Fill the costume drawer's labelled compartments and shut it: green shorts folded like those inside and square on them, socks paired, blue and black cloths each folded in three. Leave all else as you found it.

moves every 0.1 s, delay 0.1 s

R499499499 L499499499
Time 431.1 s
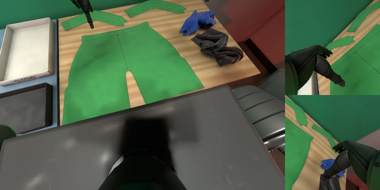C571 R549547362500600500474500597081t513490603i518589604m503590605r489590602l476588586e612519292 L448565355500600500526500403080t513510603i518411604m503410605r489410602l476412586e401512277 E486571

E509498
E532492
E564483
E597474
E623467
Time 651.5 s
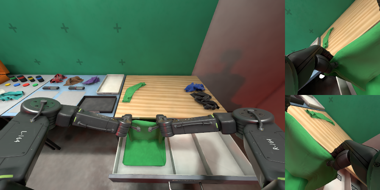C540 R526642343500598518500482598004t513526605i518542606m504542606r489540603l477540591e595573297 L479642343500598518500518402001t518464602i518448607m504453606r489458603l477459592e414566301 E500540

R500499502512500500500 L500499502511500500500
R500499502512500500500 L500499502512500499500
R500499502511500500500e497506500 L500498502512500500500
R500499502511500500500 L500498502511500500500
R500499502511500500500 L500499502511500500500
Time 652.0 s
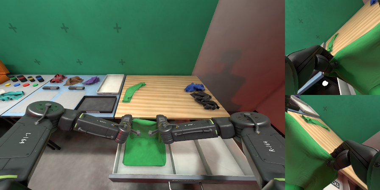C540 R526641345500594533500467594004t513526605i518542605m504542606r489540603l477540591e594576296 L479642345500594533500533406001t518464602i518448607m504453606r489459603l477459592e414570300 E500540

R500499502511500500500 L499499502511500499500
R500498501508500500500
Rt506542476
hold
hold
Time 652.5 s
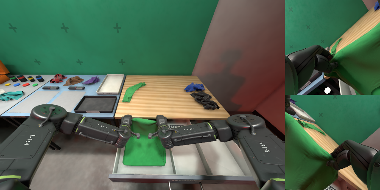C540 R526641347500588547500453588003t513526605i518542606m504543606r489540603l477540591e594579295 L479641346500588547500547412001t518463602i518448607m504453606r489459603l477459592e415573300 E500540

hold
E500503
E500519
E500539
E500550
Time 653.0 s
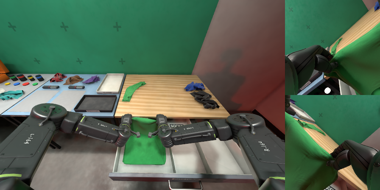C541 R526641347500588547500453588003t513526605i518542606m504543606r489540603l477540591e594579295 L479641347500588547500547412001t518463602i518448607m504453606r489459603l477459592e415573300 E500541

E500541
hold
hold
hold
hold
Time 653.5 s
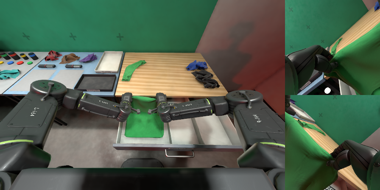C552 R526637349500588547500453588003t513526605i518542606m504543606r489540603l477540591e593575298 L479637349500588547500547412001t518463602i518448607m504453606r489459603l477459592e415569302 E500552

hold
hold
R500502498 L500502498e500506498
R500505497 L500505497e499511496
R500507496 L500507496e498513495
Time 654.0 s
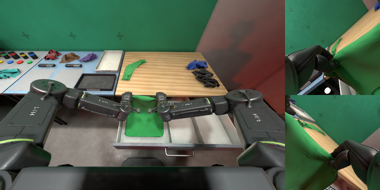C552 R526637349500588547500453588003t513526605i518542606m504543606r489540603l477540591e593575298 L479637349500588547500547412001t518463602i518448607m504453606r489459603l477459592e414569302 E500552

R499507496 L500507496e497514494
R500507496 L500507496501500500500e498514494
R500507496 L500507496e498513494
R500507496 L500507496e499512495
R500507496 L500507496e498511495
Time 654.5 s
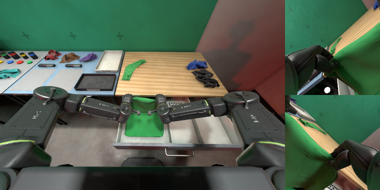C552 R526641348500588547500453588003t513527605i518542606m504543606r489540603l477540591e593577297 L479641348500588547500547412000t518463602i518448607m504453606r489459603l477459592e413576299 E500552

R500506494498500500500 L499505494499500500500e498508496
R500504492497500500500 L499504492497500500500
R500503490496500500500 L499503490496500500500
R500503489496500500500 L500503489496500500500
R500503489496500500500 L500503489496499500500
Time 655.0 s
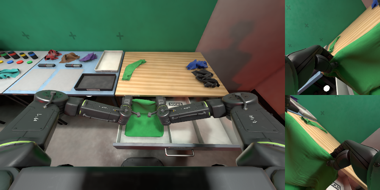C552 R526643346500589545500455589003t513527605i518542606m504543606r489540603l477540591e593578297 L479643345500589545500545411001t518463602i518448607m504453606r489459603l477459592e412578298 E500552

R500503489496500500500 L500504489496499500500
R500503490496500500500 L500504490495500500500
R500504490495500500500 L500503490495500500500
R500503490495500500500e499498501 L500503490496500500500
R500503489495500500500e499498501 L500503489496500500500
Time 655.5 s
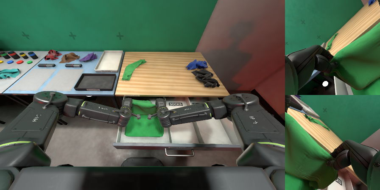C552 R526646340500592538500462592003t513526605i518542606m504543606r489540603l477540591e593579296 L479646340500593538500538407001t518464602i518448607m504453606r489459603l477459592e412579297 E500552

R500505489496500500500e499499501 L500505489496500500500
R500507489496500500500 L500507489495500500500
R500508490496500500500 L500508490496500500500
R500508490495500500500 L500508490496500500500
R499508490495500500500 L499508490496500500500
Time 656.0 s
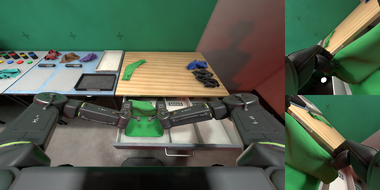C552 R526648336500595532500468595003t513526605i518542606m504543606r489540603l477540591e593579296 L479648336500595532500532405001t518464602i518448607m504453606r489459603l477459592e411580296 E500552

R500508489496500500500 L499508489495500500500
R500508489496500500500 L499508489495500500500e502501500
R500509489496500500500 L500508489496500500500e502500501
R500509490495500500500 L500508490496500500500
R500509490495500500500 L500509490496500500500
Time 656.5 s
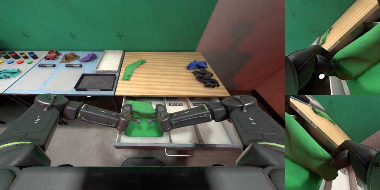C552 R526653331500597525500475597003t513526605i518542605m504542606r489540603l477540591e593581295 L479653331500597525500525403001t518464602i518448607m504453606r489459603l477459592e411581296 E500552

R500508490495500500500 L500509490495499500500
R500509489496500500500 L500509490495499500500
R500510489496500500500 L500510489495500500500
R500510489496500500500 L500510489496500500500i498528487
R499510489495500500500 L500510489496500500500
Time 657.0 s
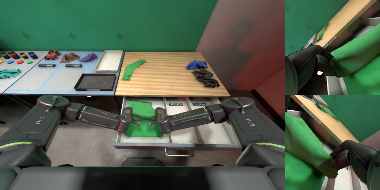C552 R526658327500598518500482598003t513526605i518542605m504542606r489540603l477540591e593583295 L479658327500598518501518402001t518464602i518448607m504453606r489459603l477459592e412583295 E500552

R499510489495500500500 L500510489496500500500
R500510489495500500500e497502501 L500510489496500500500
R500510489496500500500 L500510489495500500500i498528487
R500509490496500500500 L500510490495500500500
R500510489496500500500 L499510490496500500500t500468480
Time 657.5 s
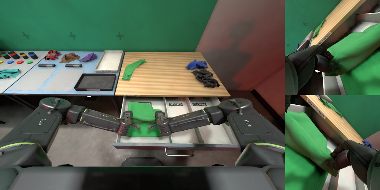C552 R526662322500599511500489599003t513526605i518542605m504542606r489540603l477540591e592584294 L479662322500599512500512401001t519464602i518448607m504453606r489459603l477459592e412586294 E500552

R500510489496500500500 L499510489496500500500e503502500
R500510489496500500500 L499510489496500500500
R500510489495500500500 L500510489496500500500t500468479i498529486m501513493r500502499l500501500
R500510489495500500500 L500510489496500500500
R500510489496500500500 L500510489496500500500
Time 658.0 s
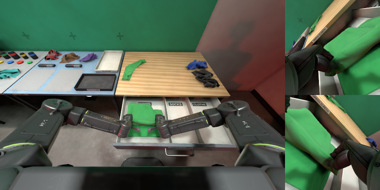C552 R526668317500600504500496600003t513526605i518542605m504542606r489540603l477540591e592587293 L479668317500600504500504400001t519464603i518448607m505453606r489459603l477459592e413587294 E500552

R500510489496500500500 L500510489496500500500
R500510489496500500500 L500510489496500500500t499467479
R500510489496500500500 L500510489496500500500
L499506492
hold
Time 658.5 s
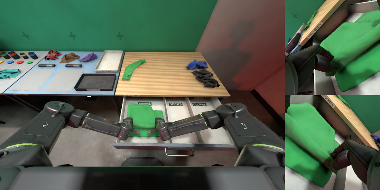C552 R526673312500600498500502600003t513526605i518541605m504542606r489540603l477540591e591589292 L479673312500600498500498400001t520464603i518449607m508454606r489459603l477460592e414590292 E500552

R500500498 L500500498
hold
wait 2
R500501496499500500500 L500501496499499500500
R500503493498500500500e499500501 L500503493498499500500
R500505490e499501501 L501505491
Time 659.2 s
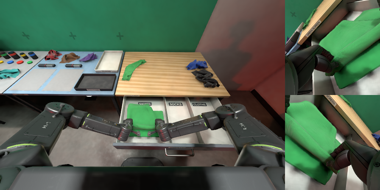C552 R526674311500600496500504600003t513526605i518541605m504542606r489540603l477540591e591590292 L479674311500600496500496400001t520465603i518449607m508454606r489459603l477460592e414590292 E500552

R501505490498500500500 L501505491498500500500
R501505490498500500500 L501505490i497528487
R501505490498500500500 L501505490498500500500
R500505492 L500505492e504501501
R500504493499500500500 L500505493r500502499e504501501
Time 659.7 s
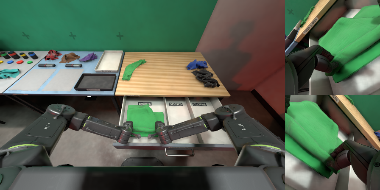C552 R527676307500600493500507600003t513526605i518541605m504542606r489540603l477540591e591591291 L480676307501600493501493400001t520465603i519449607m508454606r489459603l477460592e414592291 E500552

R500504494499500500500 L500505494499500501500e503502500
R500505494 L500505494e502503499
R500505494499500500500 L500505495499500500500
R500505495 L499505495499500500500
R501503496499500500500 L499503496
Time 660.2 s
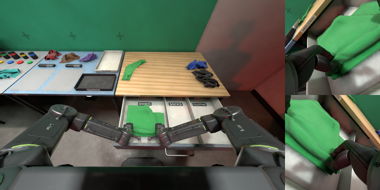C552 R526679304500600492500508600003t513526605i518541605m504542606r489540603l477540591e590592290 L480679304500600492500492400001t520465603i519449607m508454606r489460603l477460592e415593291 E500552

Lt499466478
hold
R500500499 L500500499
hold
Rt506542476 Lt499467479i497526488
R500500498t504533485i498487493m500496496r500505500l498506502 L500500498t497478488i498518492m496507496r500495501l499495501
R500500497t501509497i500508501m500511500r500516501l497515502 Lt494501499i499500498m496492500r500488501l498483501
R500500496t500490499i500520500m500518500r498525501l500523500 L500500497t493519501i499486499m498487499r500479500l499477500
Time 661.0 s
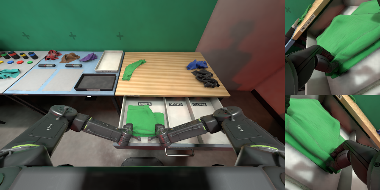C552 R527679304500600492500508600004t513526605i518542605m503542605r489541603l476541592e590593290 L480679304500600492500492400001t520465603i519449607m506453606r489458603l476459592e415594290 E500552

R500499496t499485500i499519500m500521500r500516500l501519499 L500499497t493522501i499486498m499483499r501479500l501483499
R500499496t499483500i499519498m500516500r501507498 L500499497t495521500i499486498r501488499
R500499497t500492500i499509499m500507500r502504498l501506499 Lt498509500i500494499m499494500r501495499l501495499
R500499497t500499500i500503500m500501500 L500499498t500501500i500499500
R500499496t500502500i500499500 L500499497i500502501
